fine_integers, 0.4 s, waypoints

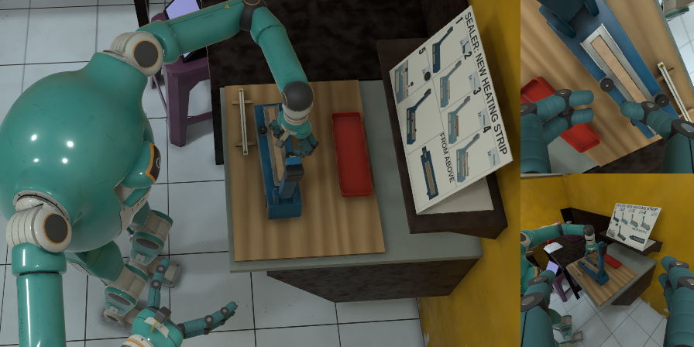R 412 -278 547, 24 93 -30, 97 -26 -4, 126, tips 0 -75 146, 12 74 147, -12 74 147. L 431 279 159, -1 0 -100, -97 24 1, 28, tips 0 23 129, 12 -22 131, -12 -22 131. Base. Camera 634 -633 1816, -14 43 -89, 94 34 2
41247,-27763,54695,-16534,-12330,-11839,12610,0,-7489,14558,1152,7363,14674,-1151,7363,14674,43056,27884,15935,19290,-24743,-117,2830,0,2307,12946,1151,-2233,13078,-1152,-2233,13078,0,0,0

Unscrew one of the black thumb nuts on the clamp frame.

41240,-27718,54761,-16513,-12309,-11842,12610,0,-7487,14560,1151,7360,14675,-1152,7360,14675,43056,27884,12135,19329,-24719,-16,2803,0,2351,12940,1151,-2195,13042,-1152,-2195,13042,31,-6,0
